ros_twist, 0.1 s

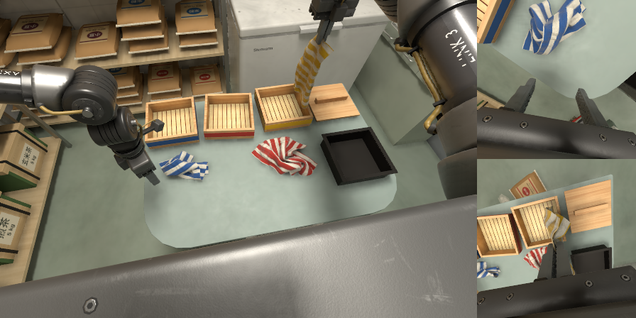R 706 -378 319, 4 0 -100, 0 -100 0, 3. L 440 191 151, 0 0 -100, -91 -42 0, 70. Camera 115 -12 723, 48 -9 -87, -18 -98 0

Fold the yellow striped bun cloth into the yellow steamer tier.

right_twist: {linear: {x: 0.000, y: 0.000, z: 0.000}, angular: {x: 0.00, y: 0.00, z: 0.00}}
right_gripper: {position: 0.000}
left_twist: {linear: {x: 0.000, y: 0.000, z: 0.000}, angular: {x: 0.00, y: 0.00, z: 0.00}}
left_gripper: {position: 0.070}
